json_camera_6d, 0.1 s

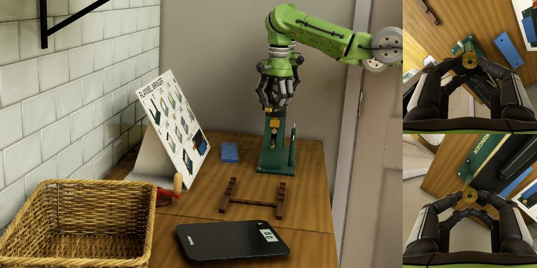R 272 -139 1853, -5 96 27, -86 9 -51, 21, tips 19 -18 146, 18 19 146, -18 5 141, -18 -5 141. L 216 -82 1638, -5 96 26, -69 -23 69, 21, tips 19 18 146, 18 -19 146, -18 -5 141, -18 5 141. Base. Camera 1442, 5 -96 -26
{"right": {"position": [0.272, -0.139, 1.853], "rotation": [0.511, 0.254, -0.821, -0.858, 0.093, -0.505], "gripper": 0.021, "thumb": [0.019, -0.018, 0.146], "index": [0.018, 0.019, 0.146], "middle": [-0.018, 0.005, 0.141], "ring": [-0.018, -0.005, 0.141]}, "left": {"position": [0.216, -0.082, 1.638], "rotation": [-0.723, 0.147, -0.674, -0.689, -0.225, 0.689], "gripper": 0.021, "thumb": [0.019, 0.018, 0.146], "index": [0.018, -0.019, 0.146], "middle": [-0.018, -0.005, 0.141], "ring": [-0.018, 0.005, 0.141]}, "base": [0.000, 0.000, 0.000]}

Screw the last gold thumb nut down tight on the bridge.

{"right": {"position": [0.281, -0.139, 1.855], "rotation": [0.049, 0.270, -0.962, -0.998, -0.035, -0.060], "gripper": 0.007, "thumb": [0.019, 0.009, 0.132], "index": [0.018, -0.019, 0.125], "middle": [-0.018, -0.018, 0.127], "ring": [-0.018, 0.017, 0.128]}, "left": {"position": [0.222, -0.082, 1.630], "rotation": [-0.964, 0.022, -0.265, -0.261, -0.265, 0.928], "gripper": 0.006, "thumb": [0.018, -0.009, 0.132], "index": [0.018, 0.020, 0.124], "middle": [-0.018, 0.016, 0.128], "ring": [-0.018, -0.016, 0.128]}, "base": [0.000, 0.000, 0.000]}
